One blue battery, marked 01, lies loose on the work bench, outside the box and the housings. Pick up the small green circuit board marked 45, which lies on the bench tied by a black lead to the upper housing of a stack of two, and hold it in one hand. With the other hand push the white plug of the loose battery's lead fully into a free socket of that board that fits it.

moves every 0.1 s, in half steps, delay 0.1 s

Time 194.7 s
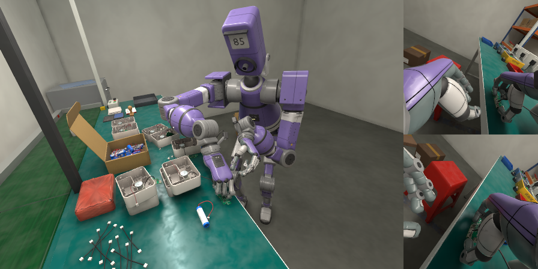C527 R506619375489599495543500410023t516520606i517573607m506544574r490540567e457568459 L524610393436550442433500574024t515478624i515429626m504448623r490460566e589641453

Ri500495500
Rt500502500i500495500
Ri500495500
Rt500502500i500495500
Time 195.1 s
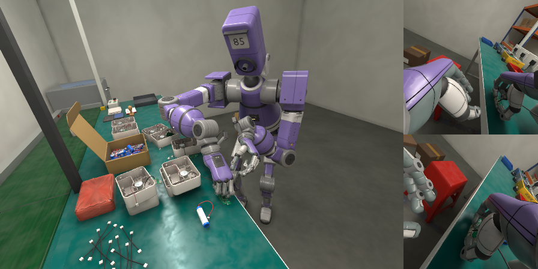C527 R506619375489599495543500410015t517525606i517567607m506544574r490540567e457568459 L524610393436550442433500574024t515478624i515429626m504448623r490460566e589641453

Rt500499500i500499500
Rt500503499i500496499m500500499r500500498
Rt500504498i501495498m500500497r500500497
Rr500500497
Rm500500497r500500497
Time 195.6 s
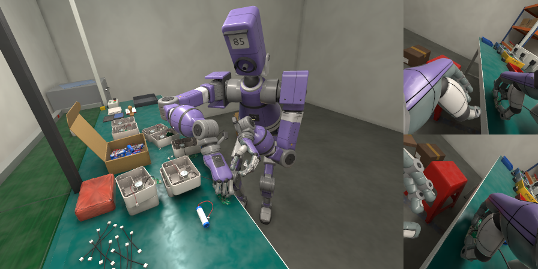C527 R506618375489599495543500410014t517526607i517566608m506544572r490540564e457568459 L524610393436550442433500574024t515478624i515429626m504448623r490460566e589641453

Rm500500497r500500497
Rt500504498m500500497r500500497
hold
Rm500500497r500501497
R500500500504504502500
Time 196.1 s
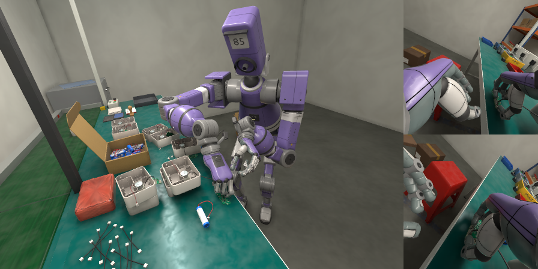C527 R506618375489599495543500410014t517526607i518566608m506544569r490540560e457568459 L524610393436550442433500574024t515478624i515429626m504448623r490460566e589641453

R502496500510512503500
R504492500514520507500m500501498r500501499
R504492500514524507500e524474476
R504494502512526505500
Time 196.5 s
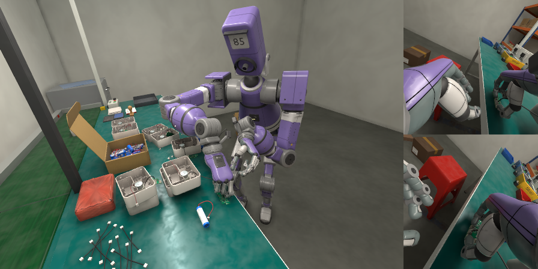C527 R506618375486599502536507407014t517526607i518566608m506544566r490542558e459566457 L524610393436550442433500574024t515478624i515429626m504448623r490460566e589641453

R504494502510528503500
R506494502510530501500
R504496500510530501500
R502496500508530501500
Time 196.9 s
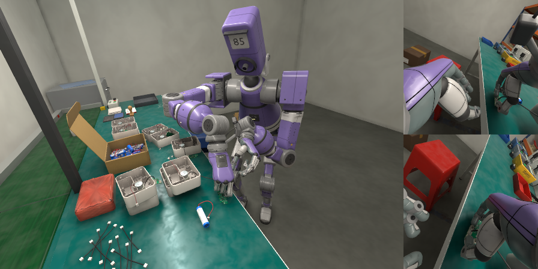C527 R507616376486598513516516403014t517526607i518566608m506545565r490542558e464562453 L524610393436550442433500574024t515478624i515429626m504448623r490460566e589641453

R504496502506530502500
R502498502506530500500
R504498502508528499500
R504496502508530499500e519486489
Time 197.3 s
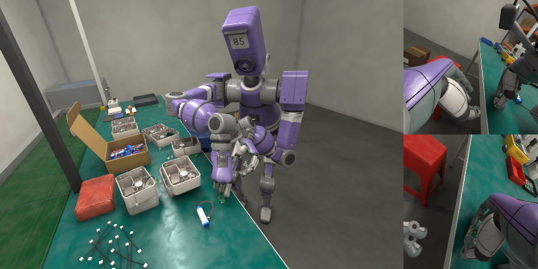C527 R508616376489597521495521402014t517526607i518566608m506545565r490542558e468561450 L524610393436550442433500574024t515478624i515429626m504448623r490460566e589641453

R504496502506530500500
R502498502504530500500
R504500502506530500500
R504498502506530498500
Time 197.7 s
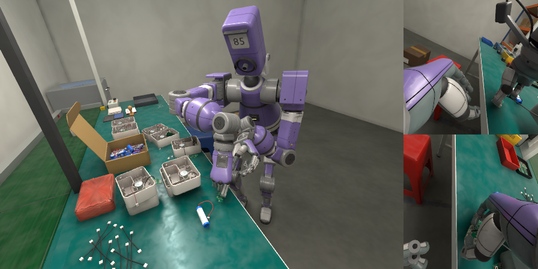C527 R509615377495596527474525407014t517526607i518566608m506545565r490542558e472559447 L524610393436550442433500574024t515478624i515429626m504448623r490460566e589641453

R504498502504530498500
R502498502504530500500
R502498502504530500500
R504498502504530498500
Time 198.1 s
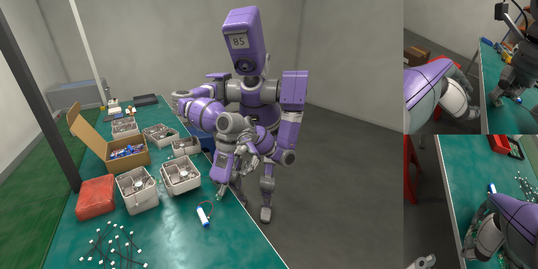C527 R510614378503595531454529416014t517526607i518566608m506545565r490542558e475559445 L524610393436550442433500574024t515478624i515429626m504448623r490460566e589641453

R504500502504530498500
R504500502504530498500e516492493
R504500502502530498500
R502498502500526500500
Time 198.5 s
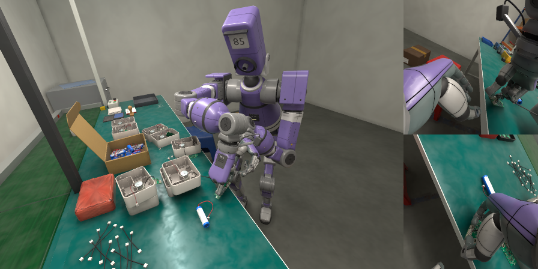C527 R511614378512594532438532429014t517526607i518566608m506545565r490542558e478558443 L524610393436550442433500574024t515478624i515429626m504448623r490460566e589641453

R502500500500514500500
hold
R500500500
hold
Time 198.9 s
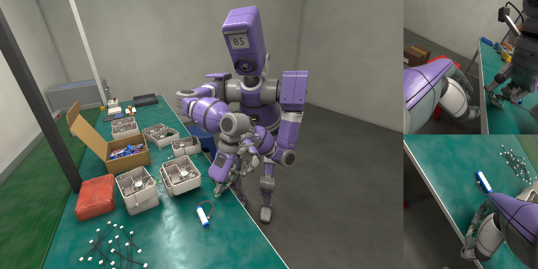C527 R511614378516594530430532437014t517526607i518566608m506545565r490542558e480558443 L524610393436550442433500574024t515478624i515429626m504448623r490460566e589641453

L498500494498502502500
L491498481495506508500e517500485
L486498469491508515500e532496466
L484498465489508515500e537492453
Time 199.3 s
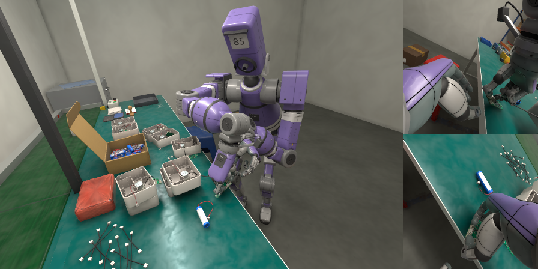C527 R511614378516594530430532437014t517526607i518566608m506545565r490542558e480558443 L523610391433547442434500575024t515478624i515429626m504448623r490460566e590641452

L482500469491508513500e533488450
L476506474e517484453
L474508478498502504500e505482458
L481506485e500486470
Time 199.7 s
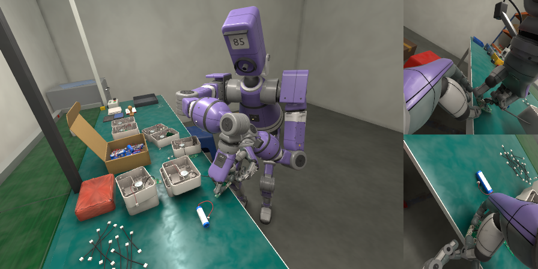C527 R511614378516594530430532437014t517526607i518566608m506545565r490542558e479558443 L518610385427538443438499579024t515478624i515429626m504448623r490460566e596638442

L485504491e497492480
L486504495e493496490
L486504499
L486504503
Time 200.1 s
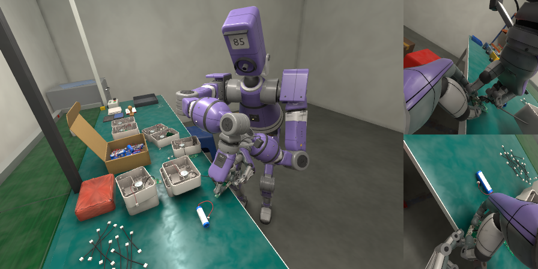C527 R511614378516594530430532437014t517526607i518566608m506545565r490542558e479558443 L514611382427537443438499579024t515478624i515429626m504448623r490460566e595636438

L490502503m500500501
hold
hold
Lt501495500
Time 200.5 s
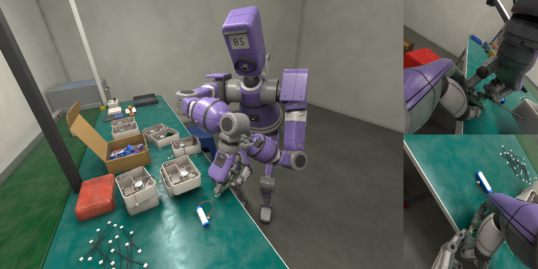C527 R511614378516594530430532437014t517526607i518566608m506545565r490542558e479558443 L512612383427537443438499579024t515478624i515429626m504448624r490460566e594636438

Lt500497501
L498500500t500496501m501500499
Lt500496501m501499499
Lt500494500
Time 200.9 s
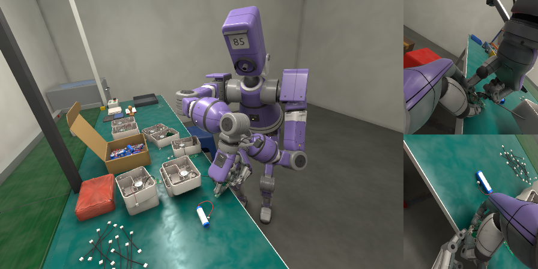C527 R511614378516594530430532437014t517526607i518566608m506545565r490542558e479558443 L512612383427537443438499579021t515474625i515429626m504448624r490460566e594636438

Lt500493500
Lt501492499m499500501
Lt501492499m499501501
Lt501491498m499502500
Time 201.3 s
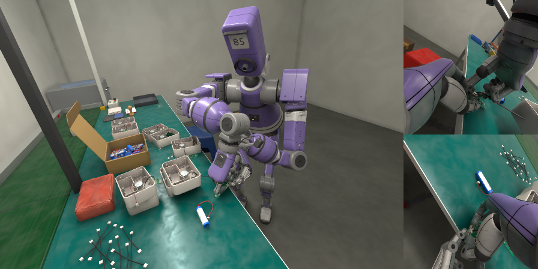C527 R511614378516594530430532437014t517526607i518566608m506545565r490542558e479558443 L512612383427537443438499579013t516466625i515428626m504447624r490460566e593636438

Lt501491498m500502500
Lt501490497m501502499
Lt500490497m501501499
Lt499490497m501500499
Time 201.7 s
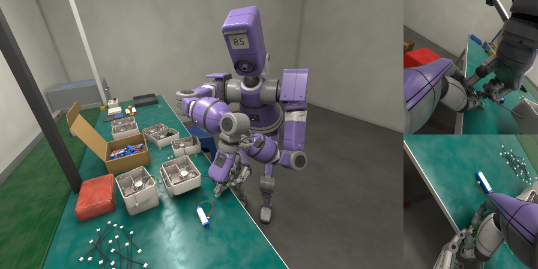C527 R511614378516594530430532437014t518526607i518566608m506545565r490542558e480558443 L512612383427537443438499579008t516461624i515427626m504449624r490460566e593636438

Rt499502499i500497499m500499502r500500502 Lt499490497m501499499
Rt499499500i500502499m500499505r500499505 Lt499490497
Rt499496501i499505500m500500506r500499505 L502500498
Rm500500506r500499506
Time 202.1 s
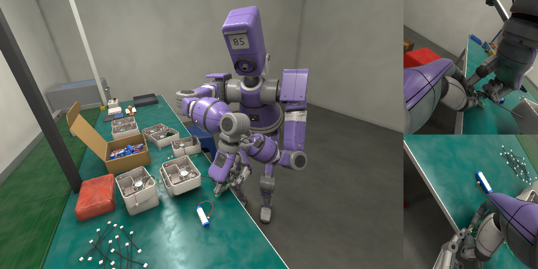C527 R511614378516594530430532437014t517526607i517567607m506544568r490541561e480558443 L512612383427537443438499579008t516458624i515425626m505446623r490460566e593636438

Rt500497499m500500505r500499506
Rr500499505
Rt500500499m500500503r500499501
Rr500500499
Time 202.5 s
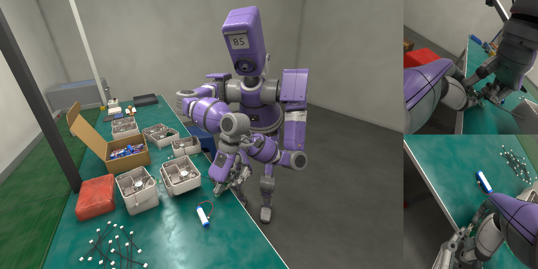C527 R511614378516594530430532437020t517522606i517571608m506544575r490540567e480558443 L512612383427537443438499579007t516458624i515425626m505446623r490460566e594636438

hold
R500496498
R497476488500498500500
R494456476498494500500
R494460470494482498500m500500499
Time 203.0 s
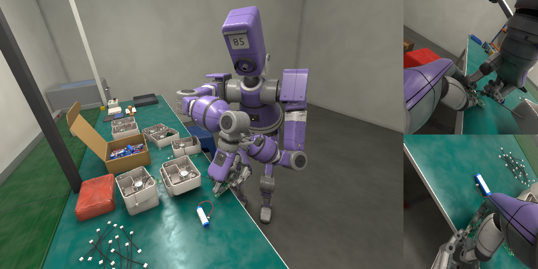C527 R511611376515594531430532436020t517522606i517571608m506544575r490540566e480557443 L512612383427537443438499579007t516458624i515425626m505446624r490460566e594636438

R494478468492472499500
R492492468490466499500
R494498468490464499500
R492498470488464499500
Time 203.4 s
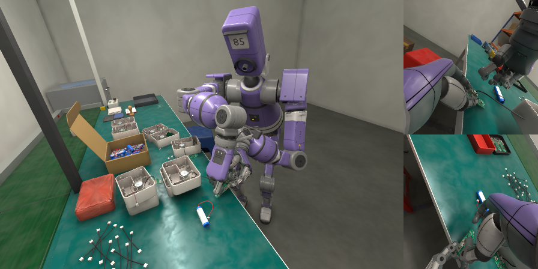C527 R509606370510596528445529421020t517522606i517571608m506544575r490540566e481556442 L512612383427537443438499579007t516458624i515425626m505446623r490460566e594636438

R490498473488464499500
R488500475488466497500
R488500473490466497500e487504509
R486498473490464499500
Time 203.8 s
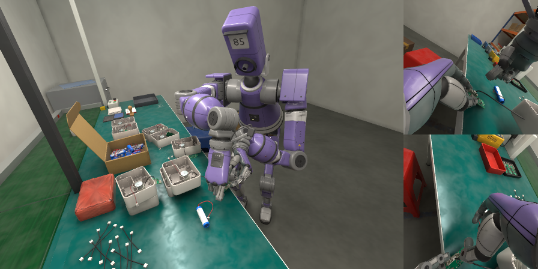C527 R507606364505597522468522408020t517522606i517571608m506544575r490540566e479558443 L512612383427537443438499579007t516458624i515425626m505446623r490460566e594636438

R486498475488466499500
R482500477488466497500
R482500477490466497500
R480500477490464499500
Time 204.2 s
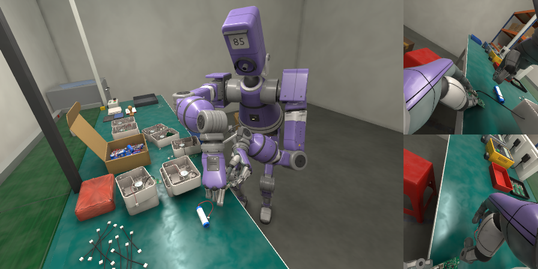C527 R504606358502599515493515401020t517522606i517571608m506544575r490540566e476559444 L512612383427537443438499579007t516458624i515425626m505446623r490460566e594636438

R478498477488464499500
R475500480488466499500
R475500480488466499500
R475502480490464499500
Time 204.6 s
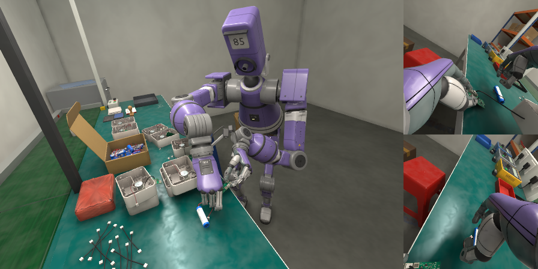C527 R499606353500600507518507402020t517522606i517571608m506544575r490540566e475563445 L512612383427537443438499579007t516458624i515425626m505446623r490460566e594636438

R477506481490466499500
R479524485492472499500
R485542491494480498500
R492532495496490500500
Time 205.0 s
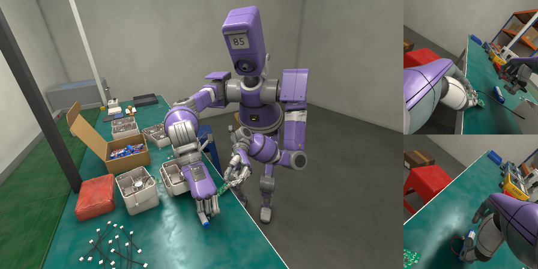C527 R494609350500600501540501408020t517522606i517571608m506544575r490540566e477567444 L512612383427537443438499579007t516458624i515425626m505446623r490460566e594636438

hold
R500500500
hold
R500502500t500503500i500497500
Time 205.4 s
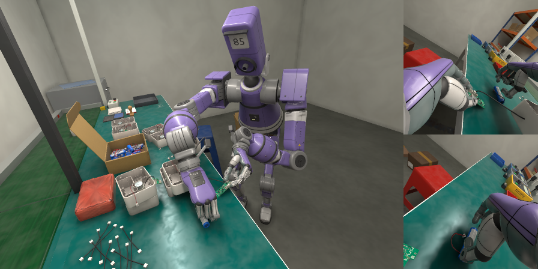C527 R494612349500600500542500409020t517522606i517571608m506544575r490540566e478569443 L512612383427537443438499579007t516458624i515425626m505446623r490460566e594636438

R500504500t500508500i501491500
R500508500500498500500t500506500i500499499
R500510500t500502499i500497498m500500498r500500498
R500510500500498500500t501500500i500496500m500500499r500500499
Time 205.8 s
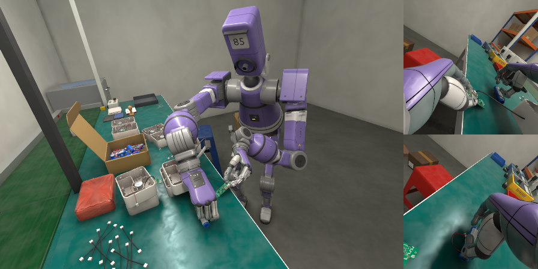C527 R494613349500600500543500410011t517529606i517567608m506544574r490540566e478570443 L512612383427537443438499579007t516458624i515425626m505446623r490460566e594636438

R500508500t500501500i500496500m500500501
R500510500500498500500t500503501i500496501m500500501r500500501
R500510500t500504500i500497500
R502510500500498500500t500504500
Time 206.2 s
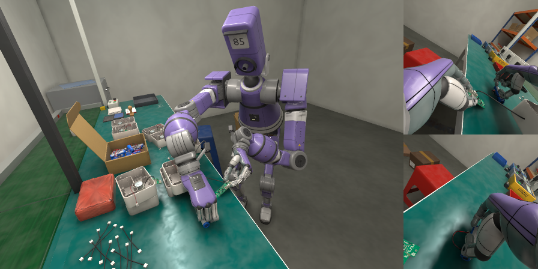C527 R494615349500600500544500410008t517530607i518562608m506543574r490540566e478571443 L512612383427537443438499579007t516458624i515425626m505446623r490460566e594636438

R500510498t500500499
R500512498t500502498i500496498m500500498r500500498
R500512500t500501500i500499500m500500501r500500501
R500512500t500502499i500498499m500500499r500500499
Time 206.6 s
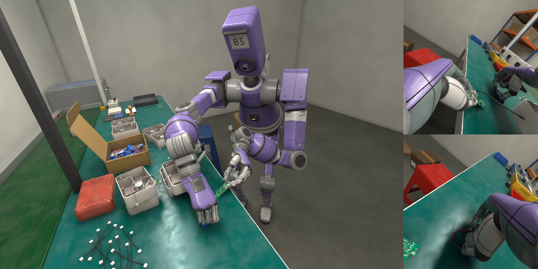C527 R494617349500600500544500410005t518531606i518559607m506543573r490540565e479572443 L512612383427537443438499579007t516458624i515425626m505446623r490460566e594636438

R500510500t500501501i500501501m500500501r500500501
Rt500502500
Rt499502501
hold
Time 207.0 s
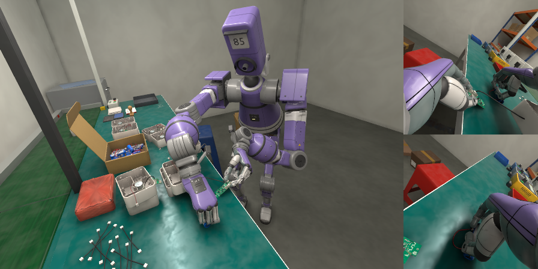C527 R494618349500600500544500410004t519532607i518560608m506543574r490540566e479572443 L512612383427537443438499579007t516458624i515425626m505446623r490460566e594636438

Rt498502500
Rt498503499
R498506498
hold
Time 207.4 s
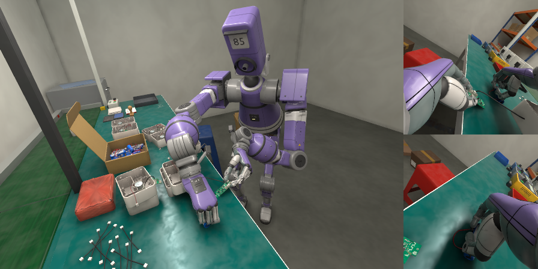C527 R494618349500600500544500410004t518533607i518560608m506543574r490540566e479572443 L512612383427537443438499579007t516458624i515425626m505446623r490460566e594636438

Rt499502499
hold
hold
hold
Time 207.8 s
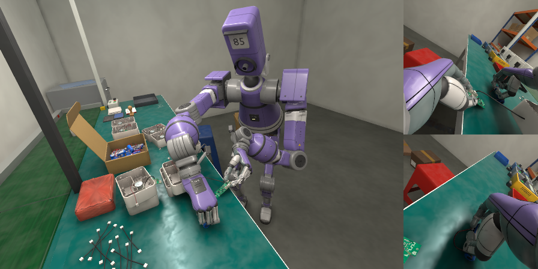C527 R494618349500600500544500410002t517535606i518560608m506543574r490540566e479572443 L512612383427537443438499579007t516458624i515425626m505446623r490460566e594636438

hold
R498500500
R498494500
R498490498t500499500
R500490498
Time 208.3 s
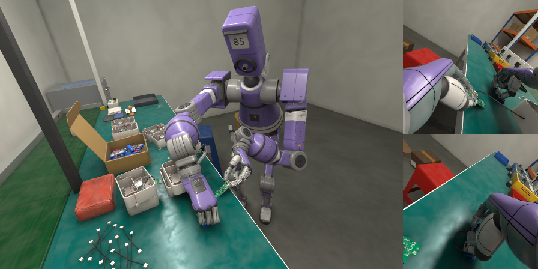C527 R494617349500600500544500410001t517535606i518560608m506543574r490540566e479572443 L512612383427537443438499579007t516458624i515425626m505446623r490460566e594636438

R503492490
R505496484
R505498488
R502500496
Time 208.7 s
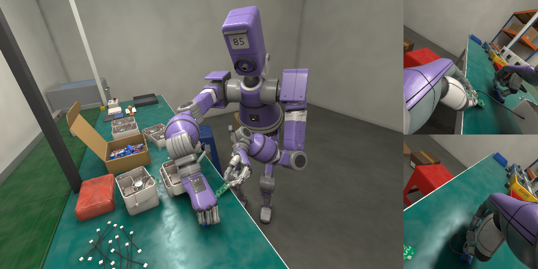C527 R494616347500600500545500410003t517534606i518560608m506543574r490540566e483570441 L512612383427537443438499579007t516458624i515425626m505446623r490460566e594636438

hold
hold
R500500502495498508500
R500500504487498517500e451502523
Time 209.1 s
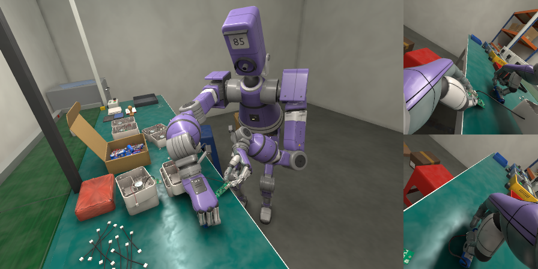C527 R495616347500600500545500410003t517534606i518560608m506543574r490540566e484570441 L512612383427537443438499579007t516458624i515425626m505446623r490460566e594636438

R502500504483496521500
R504500504483496521500
R504500504483496521500
R502502506483496521500
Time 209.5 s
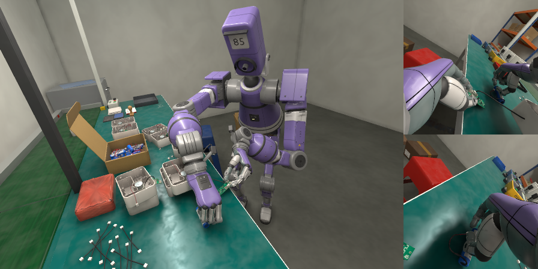C527 R494616347486598489547497412003t517534606i518560608m506543574r490540566e475570445 L512612383427537443438499579007t516458624i515425626m505446623r490460566e594636438

R504502506483496521500
R504502504483496521500
R502500502483496521500
R502502504483496519500e485492509
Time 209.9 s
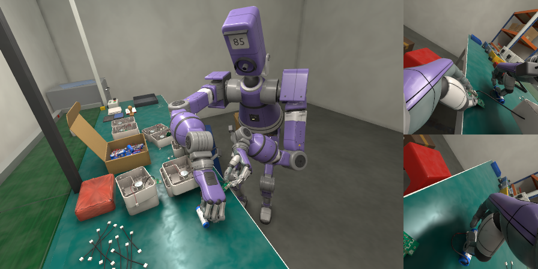C527 R495616347472593477550494414003t517534606i518560608m506543574r490540566e470570448 L512612383427537443438499579007t516458624i515425626m505446623r490460566e594636438

R500504502489498513500
R498506498
R498508496
R498508498
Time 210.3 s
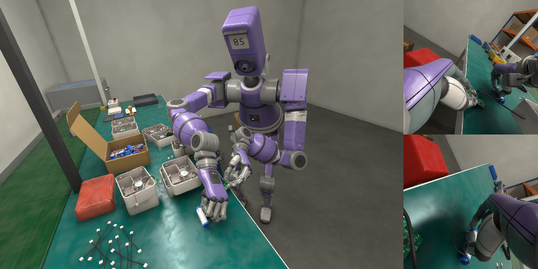C527 R494616347463588469552491415003t517534606i518560608m506543574r490540566e468569450 L512612383427537443438499579007t516458624i515425626m505446623r490460566e594636438

R498506498
R496506498
Rt501500501
hold
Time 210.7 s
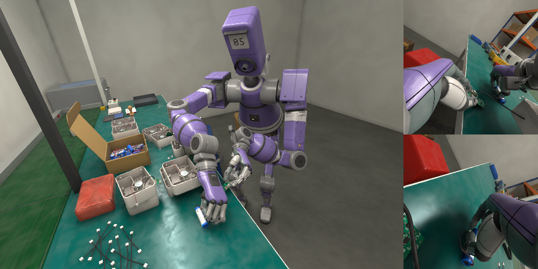C527 R494617347464588469552492415003t517534606i518560608m506543574r490540566e468570449 L512612383427537443438499579007t516458624i515425626m505446623r490460566e593636438

hold
hold
Rt500499500
hold
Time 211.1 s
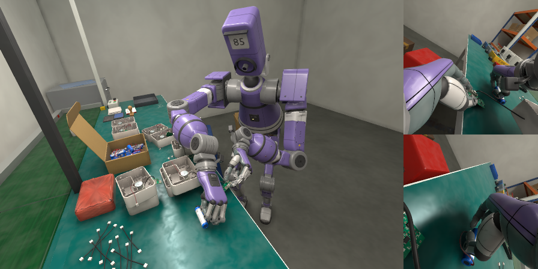C527 R494618347463588469552492415002t518534607i518560608m506543574r490540566e468570449 L512612383427537443438499579007t516458624i515425626m505446623r490460566e593636438

hold
hold
hold
hold
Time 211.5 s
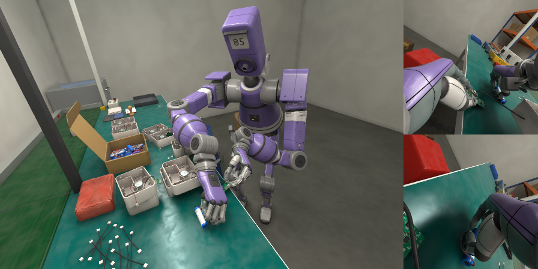C527 R494618347463588469552492415003t518533607i518560608m506543574r490540566e468570449 L512612383427537443438499579007t516458624i515425626m505446623r490460566e594636438

R498502498504500494500
R498502498507498489500
R498500498507498488500
R498500498507498486500
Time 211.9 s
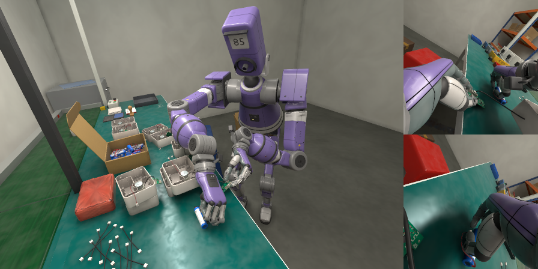C527 R493618347467590471552492415003t518533607i518560608m506543574r490540566e469570449 L512612383427537443438499579007t516458624i515425626m505446623r490460566e594636438

R496502498509500485500
R498502498509500487500 L500500500
hold
Rt500501500
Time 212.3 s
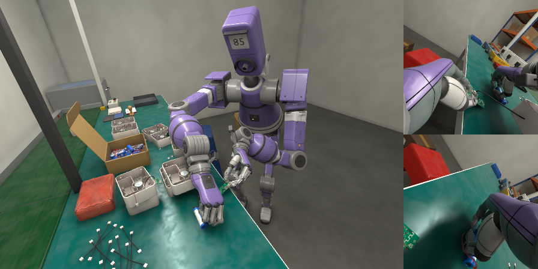C527 R493618347476594477552492415003t518533607i518560608m506543574r490540566e470571448 L512612383427537443438499579007t516458624i515425626m505446623r490460566e593636438

hold
hold
hold
Rt500500499
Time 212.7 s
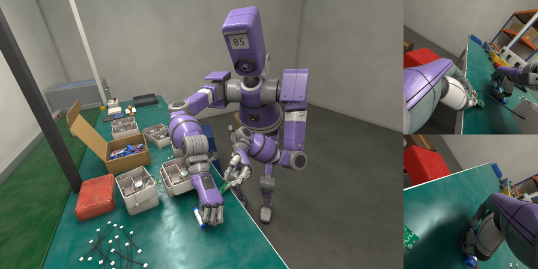C527 R493618347477595477552492415003t518534607i518560608m506543574r490540566e470571448 L512612383427537443438499579007t516458624i515425626m505446623r490460566e593636438

hold
hold
hold
R500500498502490504500t500500501
